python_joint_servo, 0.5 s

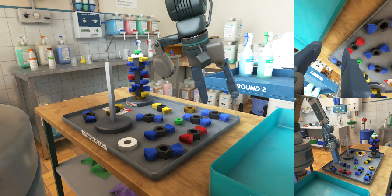R joints 22 37 115 -22 9 -5, 550 -231 151, 27 -18 -95, -2 98 -19, 59. Torso joints 275. Camera 15 -298 303, 87 41 -28, 41 -91 -4
arm.servo_j([0.392, 0.650, 2.010, -0.377, 0.163, -0.080])
arm.gripper.move(0.059)
torso.move(0.275)

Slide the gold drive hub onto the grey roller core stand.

arm.servo_j([0.273, 0.804, 1.849, -0.350, -0.027, 0.027])
